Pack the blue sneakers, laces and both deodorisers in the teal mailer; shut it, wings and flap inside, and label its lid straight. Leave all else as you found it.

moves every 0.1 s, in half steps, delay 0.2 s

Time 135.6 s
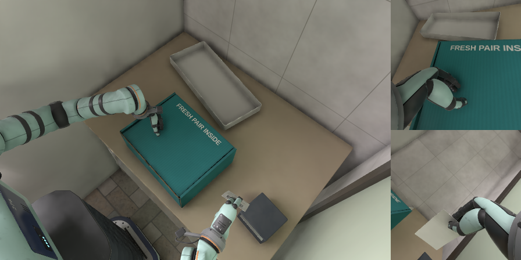C561 R528685300541572556545431557000t512534603i517542605m504543604e467719216 L470712368525584451491452413024t513479605i518442605m503443606e388692371

R429466579487512504500e514482597
R425478580492516500500e521478570
R425492580500518494500e519480549
R425506580504518490500e517480539
R426518579510514487500e519480529
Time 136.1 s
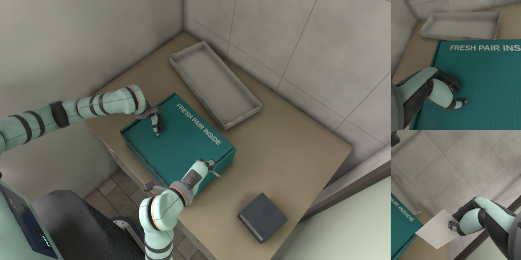C561 R509676322542580543555440558000t512534603i517542605m504543604e474714243 L470712368525584451491452413024t513479605i518442605m503443605e388692371

R429528579515510481500e517482525
R432540576518506479500e513484521
R434546573522500477500e502490521 Lm499487503
R444548566524494478500e496496516
R453546557522488480500e497498514
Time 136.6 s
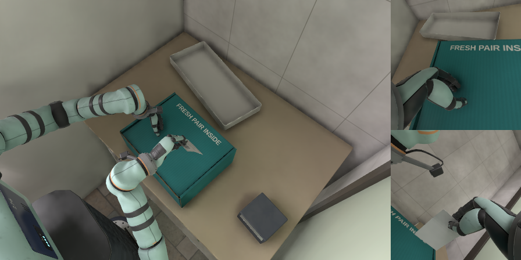C561 R490684344560565546549424543000t512534603i517542605m504543604e478709252 L470712368525584451491452413024t513479605i518442605m503443605e388692371

R467534540517488486500e500496508
R479522524511492491500
R492510511
R497502503501498499500
R500498500500498500500 Lm499487504
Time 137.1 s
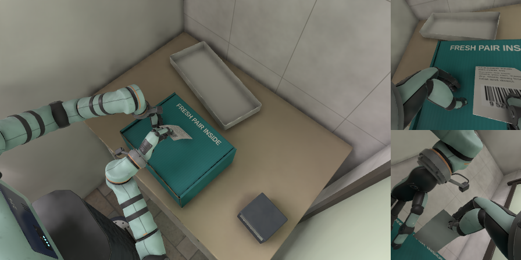C561 R481693356565547560534412532000t512534603i517542605m504543604e477708256 L470712368525584451491452413024t513479605i518442605m503443605e388692371

hold
R500500500
R500514500
R499528499
R496534499
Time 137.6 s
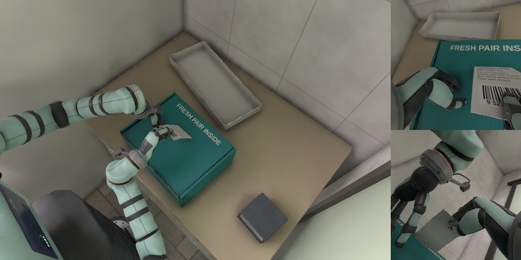C561 R481694356564547560534412532000t512534603i517542605m504543604e477708256 L470712368525584451491452413024t513479605i518442605m503443606e388692371

R493534496
R489532489 Lm500486502
R486530486e496508487
R486532486
R489532489
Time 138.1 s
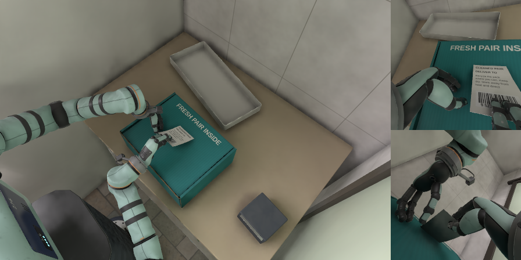C561 R479703354564547561534412532000t512534603i517542605m504543604e474711253 L470712368525584451491452413024t513479605i518442605m504443606e388692371

R491530492 Lm499486503
R493526493
R496516496
hold
hold
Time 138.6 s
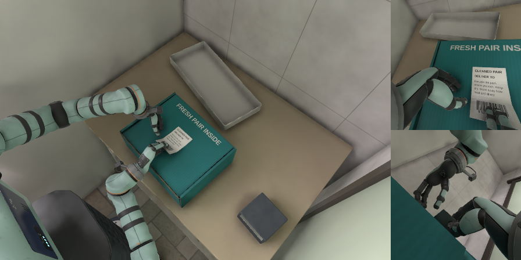C561 R476712352564547560534412532000t512534603i517542605m504543604e472713250 L470712368525584451491452413024t513479605i518442605m504442605e388692371

Lm499486503
Rt503512496 L500500500
L503486500
L510472498
L537476491m499493501
L565484485m500507499e565484477
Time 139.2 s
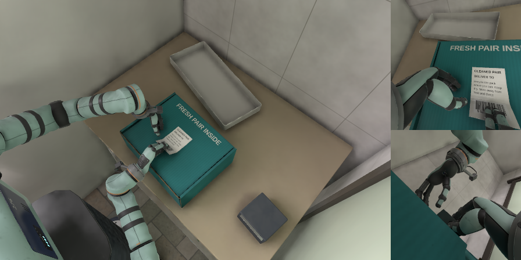C561 R476712352564547560534412532000t513534603i517542605m504543604e472713250 L470711368525584451491452413027t513479605i518442605m503436607e388691372

L579492479m501512498
L579498479501498499500m501511497
L559502485m501507498
L537508491
L517514494
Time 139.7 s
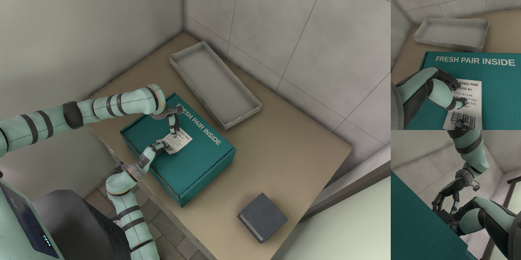C561 R476712352564547560534412532000t513534604i517542605m504543604e472713250 L489708364524583451492451413025t513479605i518442605m503440606e406685365

L503518494
L493514490
L484510485
R499498499 L480506480m499496502
L479506479m499494502
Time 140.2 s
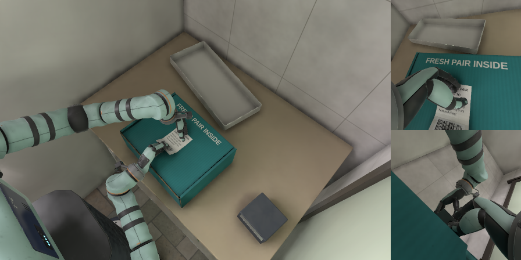C561 R476712352564547560534412532000t513534604i517542605m504543604e472713250 L492712363525584451492452413023t513479605i518442605m504446604e407686363

L477506478
L477506478i500500501m499493503
L479506479m498492503
L480506480m498491504
L487506485m498490504
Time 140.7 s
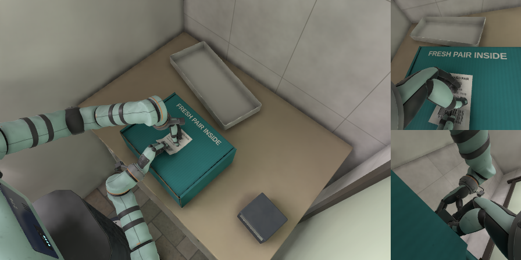C561 R476712352564547560534412532000t513534604i517542605m504543604e472713250 L487712358526584452492453412022t513479605i518442605m504447603e403689364

L493506490i500499500m498489504
Lm498489504
Lm498488504
R499496499
Lm498487504
